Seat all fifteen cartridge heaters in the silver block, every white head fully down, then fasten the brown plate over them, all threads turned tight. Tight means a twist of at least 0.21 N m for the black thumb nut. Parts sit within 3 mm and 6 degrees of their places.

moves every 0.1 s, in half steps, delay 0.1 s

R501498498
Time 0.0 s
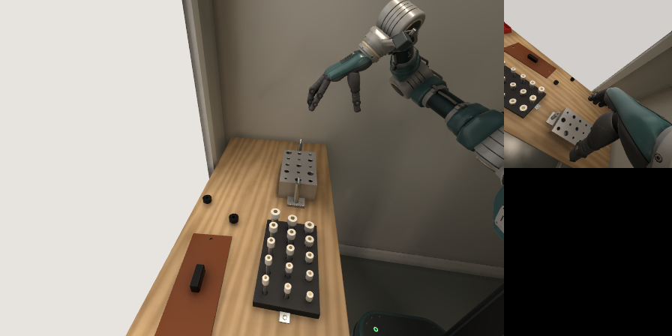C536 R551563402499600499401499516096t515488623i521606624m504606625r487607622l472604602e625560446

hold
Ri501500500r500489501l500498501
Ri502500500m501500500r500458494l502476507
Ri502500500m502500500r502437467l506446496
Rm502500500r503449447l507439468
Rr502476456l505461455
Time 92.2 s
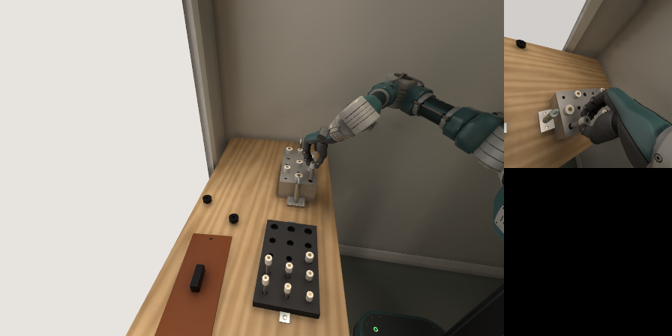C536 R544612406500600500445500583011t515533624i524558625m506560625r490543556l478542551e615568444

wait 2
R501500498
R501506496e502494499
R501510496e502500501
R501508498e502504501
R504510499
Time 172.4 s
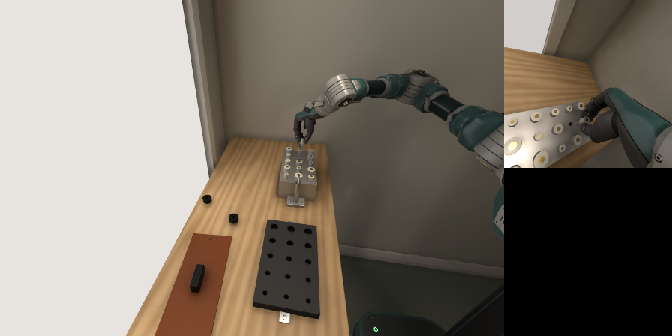C536 R541609438500600499444501583007t514535624i524557625m506557625r490543556l478542550e631567449

R503528497
R503512497
hold
hold
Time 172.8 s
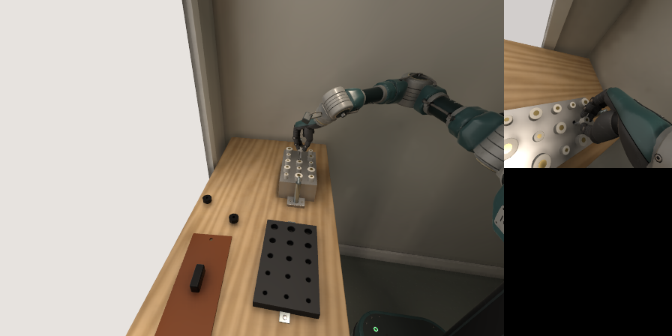C536 R541616438500600500445500583007t514535624i524557625m506557625r490543556l478542550e632569449

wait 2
R498500499
R494500502
R496502501t502508498
R500506500
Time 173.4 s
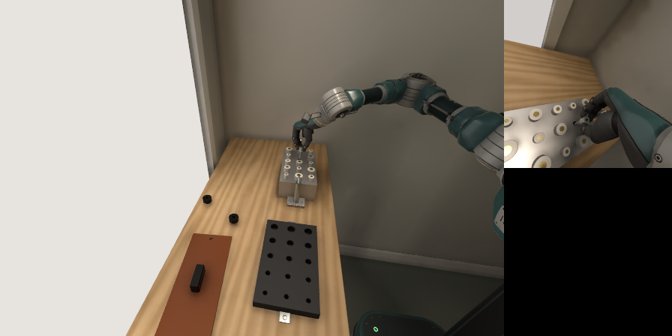C536 R540616439500600500445500583007t514535624i524557625m506557625r490543556l478542550e631569449

R502510499
R502510499
R501508498
R501508498
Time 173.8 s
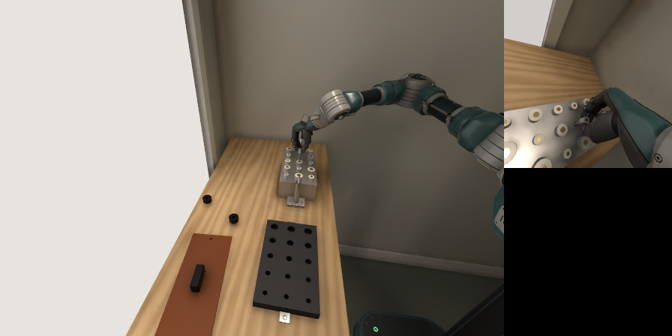C536 R540619439500600500445500583007t515535624i524557625m506557625r490543556l478542550e631570449

R501510498
R503510497
R503510497
R501508498
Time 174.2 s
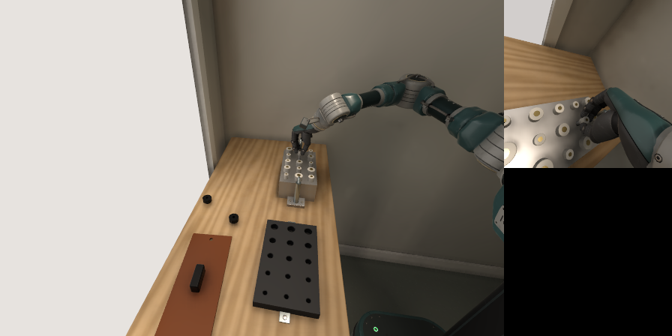C536 R540621439500600500445500583007t515535624i524557625m506557625r490543556l478542550e631571449

R501508498
R501508498
R503510497
R501510498
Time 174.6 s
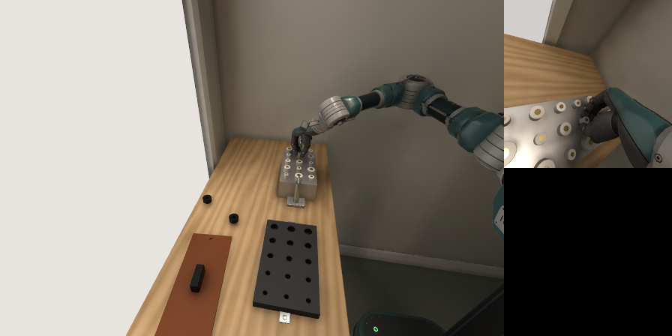C536 R540623439500600500445500583007t515535624i524557625m506557625r490543556l478542550e631571449

R501510498
R501510498
R501506498
hold
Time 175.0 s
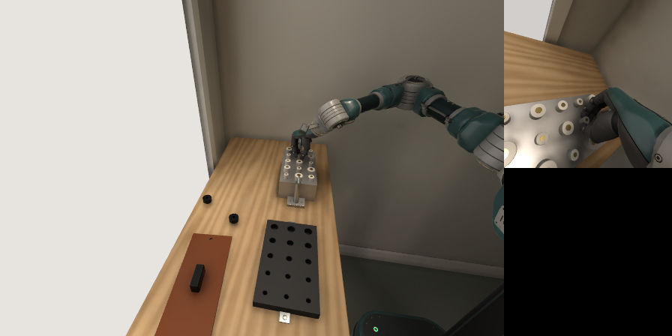C536 R540626439500600500445500583007t515535624i524557625m506557625r490543556l478542550e631572449

hold
Rt501504499i499497499m500499500
R501498498t500501500i500499500m500499500
R501496498t500499500i500501500m500501500
R501494498t500498500i500502500m500502500
R503488497t500498500i500503500m500503500
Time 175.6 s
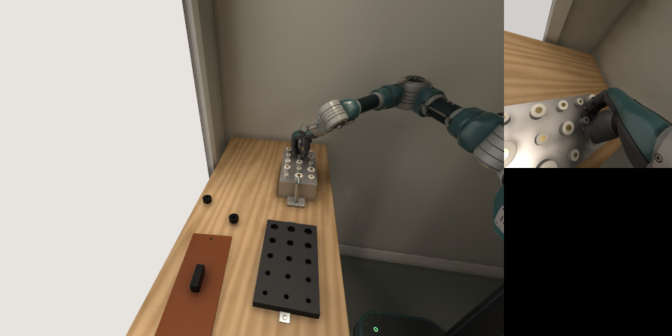C536 R540626439501600500445500583009t514533624i524558625m506557625r490543556l478542550e631572449

R503478497t500497500i500503500m500503500
R501464498t500492500i500509500m500509500r500499504l500499503
R499452498t501487500i500514500m500514500
R501450496t501487500i500514500m500514500r500498507l501498506
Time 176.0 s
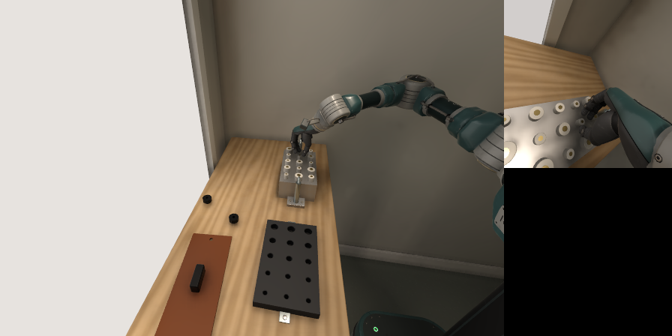C536 R540620439500600500445500583021t514528624i524564625m506564625r490542558l478541552e631571449

R501456498t501492500l501499503
R501468498m500504500r500501503l501498503
R501480498t500499500r500500502l501499503
R501490498r500500502
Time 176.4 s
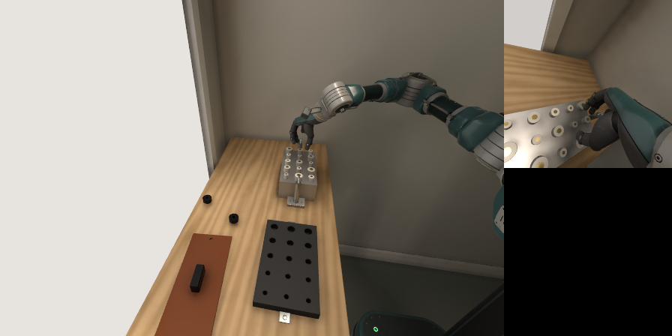C536 R540612439500600500445500583043t515517624i524576625m506576625r490541563l479539557e631569449

Rr500499502l500500502
hold
hold
B502503502
B509513507
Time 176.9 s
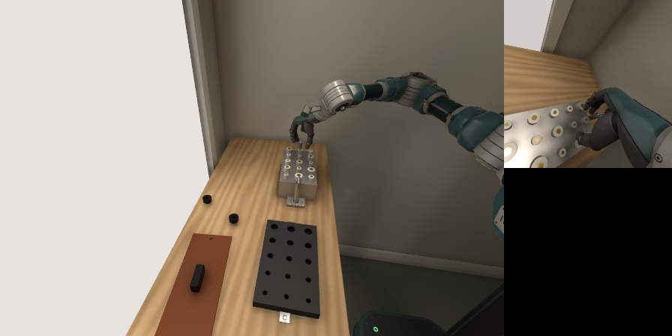C536 R540611439500600500445500583044t515517624i524576625m506576625r490541566l478539559e631569449

B519527514
B527538520
R493500489502500499500 B530543523
B528540522
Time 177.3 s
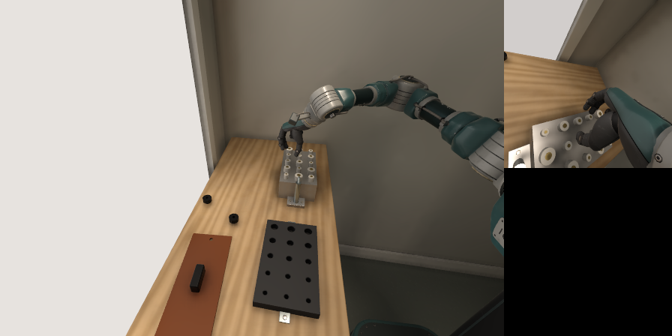C536 R525611423500600500441500581044t515517624i524576625m506576625r490541566l478539559e618569439

B521531517
B512518510
hold
hold
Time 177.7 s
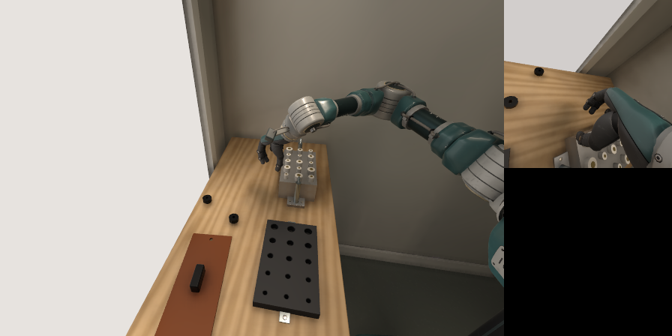C536 R510612406500600500438500578044t515517624i524576625m506576626r490541566l478539559e601569425

R502498500
hold
hold
hold
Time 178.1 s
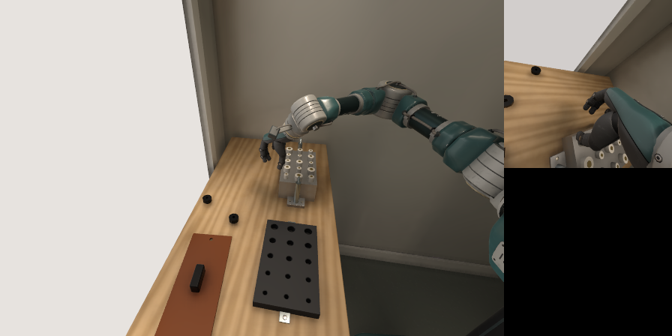C536 R511611408500600500438500578044t515517624i524576625m506576625r490541566l478539559e601569425

hold
hold
R499492492500496500500
R490488479500492500500
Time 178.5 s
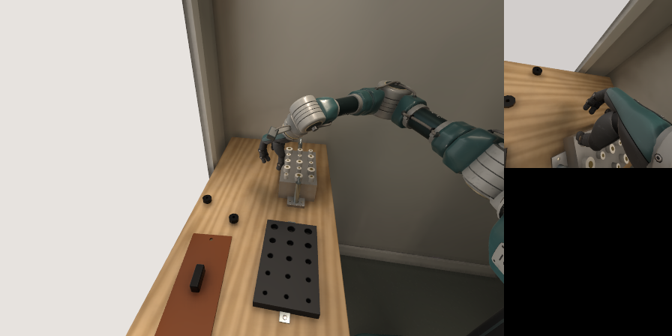C536 R511611407500600500437500578044t515517624i524576625m506576625r490541566l478539559e601569425

R474494456500488500500
R459506434500484500500
R450516420500482500500
R447522414500480500500
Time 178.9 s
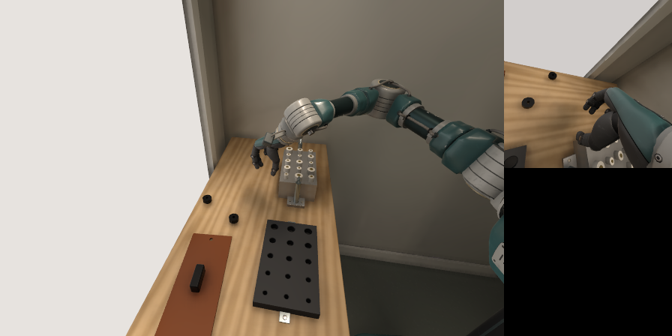C536 R502612395501600500429500570044t515517624i524576625m506576625r490541566l478539559e590567421

R445524411500478500500
R445524411500474500500e437496465
R445524411498472502500e440496462
R447524412498472502500
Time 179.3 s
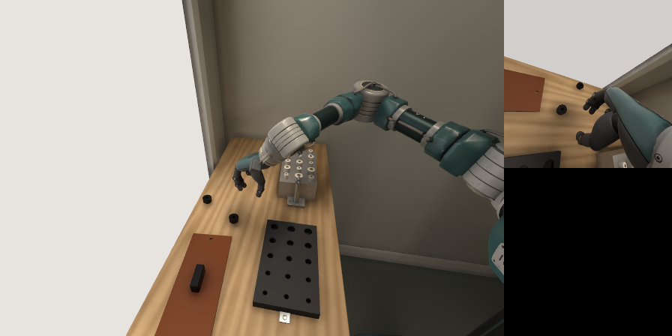C536 R491617378501600500418501558044t515517624i524576625m506576625r490541566l478539559e579566415

R447524412500472500500
R445524411500472500500
R445526411498474500500
R445524413498474502500
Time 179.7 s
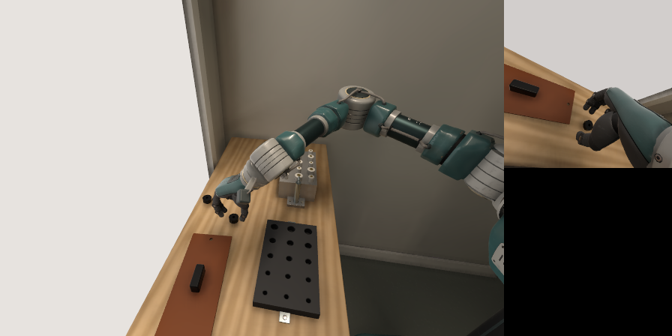C536 R477623357501600500407501537044t515517624i524576625m506576626r490541566l478539559e562567402

R445522413500474502500
R447522412500476502500
R450524416498482500500
R454524425498486500500
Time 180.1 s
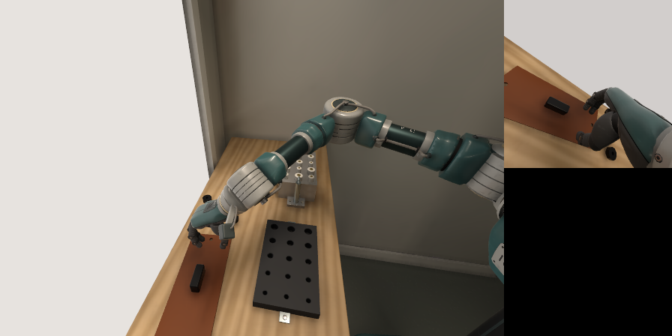C536 R467628340501600500402501522044t515517624i524576625m506576626r490541566l478539559e554570392

R465522443500488502500
R479522463500488502500
R490520481
R499518494
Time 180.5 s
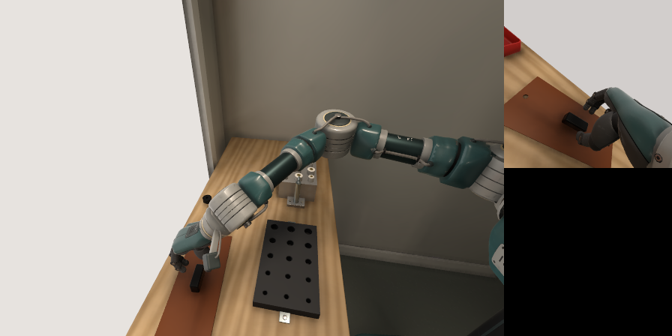C536 R459634330501600499401501513044t515517624i524576625m506576626r490541566l478539559e546574380

hold
hold
hold
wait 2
R504506497t500505500i499495500m500495500
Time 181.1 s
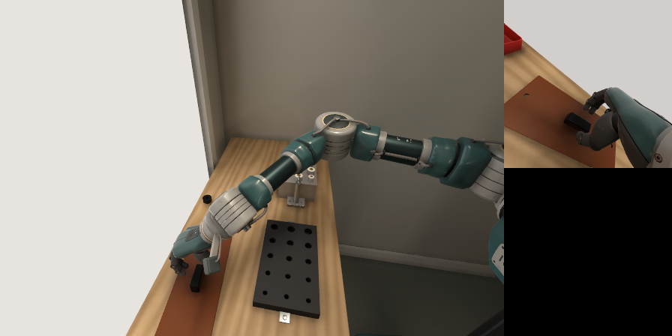C536 R459635330501600499401501513044t515517624i524576625m506576626r490541566l478539559e546575380

R505514495500498502500
R505526493t500505500i500495500m500495500
R503530495t500504500i500495500m500495500
R503526495t500504500i500495500m500495500
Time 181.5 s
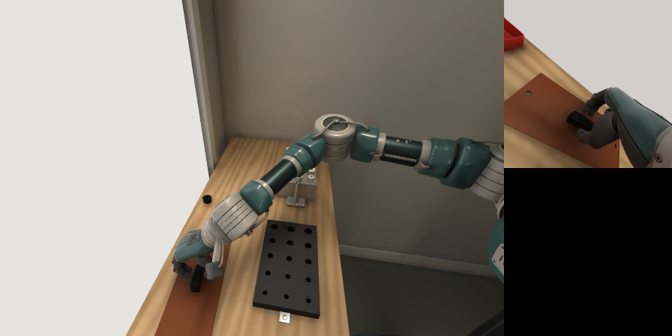C536 R460639329500600499401500513033t515522624i524571625m506571626r490541566l478539559e546576380

R504514497t500504500i500495500m500495500
Rt500504500i500495500m500495500
R502500498t500504500i500495500m500495500
R502500498t500505500i500499500m500499500
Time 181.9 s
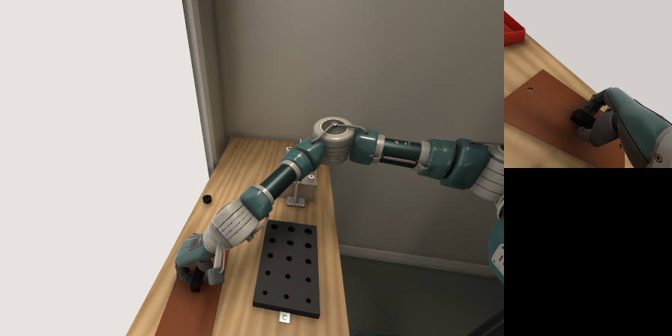C536 R460642329500600499401500513022t515527624i524564626m506564626r490541566l478539559e546578380

Rt500505500
Rt500503499i500497499m500497499
Rt501509497i499493498m500492497r500500498l500501499
Rt501516495i499489497m500489496r500500497l501500497
Rt501519494i498490497m500489496l501501497
Rr500500497
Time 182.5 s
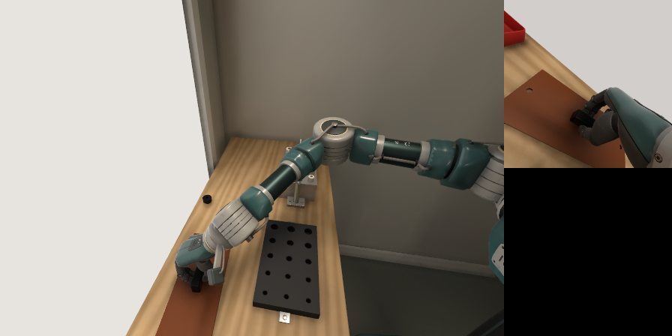C536 R460642329500600499401500513017t515529624i524562625m506562625r490541564l478539558e546578380

Rt502520493r500500497l501501498
Ri499491497l500500498
Rt502519494r500500497l500500498
R504498497
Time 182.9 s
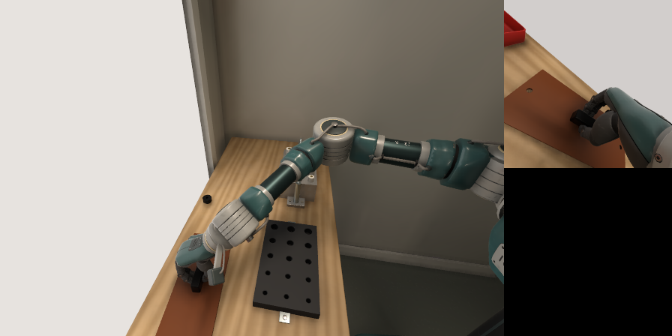C536 R460642329500600499401500513017t515530624i523562625m507562625r490540560l479540555e546578380

Rr500501497l500501498
hold
hold
R502496498r500501498l500501498
R502492498
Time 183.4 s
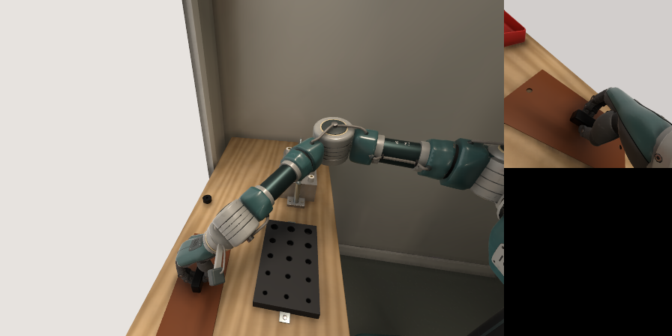C536 R460642329500600499401500513017t516530624i524561625m507562625r490541557l478541552e546578380

R502488498
R502480500
R502466500
R502452498
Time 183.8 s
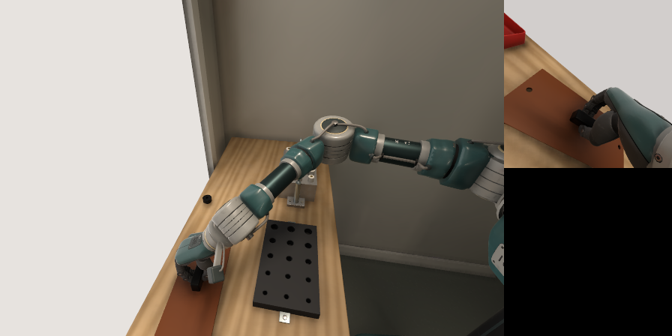C536 R460639329500600499401500513017t516530624i524561625m507562625r490542556l478542551e547577380

R502434498
R502422498500502500500
R502414498
R502418498
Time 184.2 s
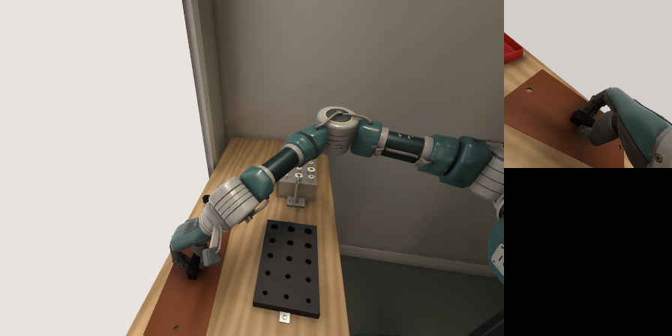C536 R460626329500600499401500513017t516530624i524561625m507562625r490542556l478542551e547572381

R502428500
R504438499
R507450503
R512462512500502500500e507476507
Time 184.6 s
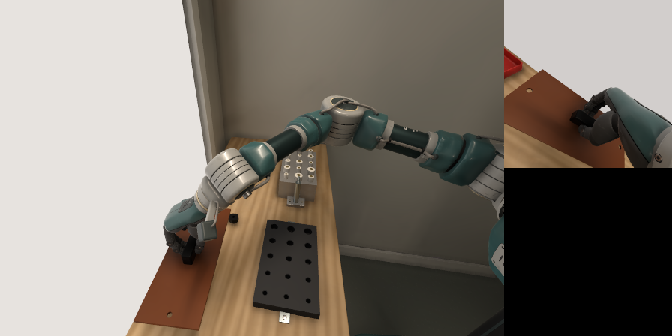C536 R460611329500600499401500513017t516530624i524561625m507562625r490542556l478542551e548565381

R524474528e517484527
R537484544e527494546
R547492556
R553496565500502500500
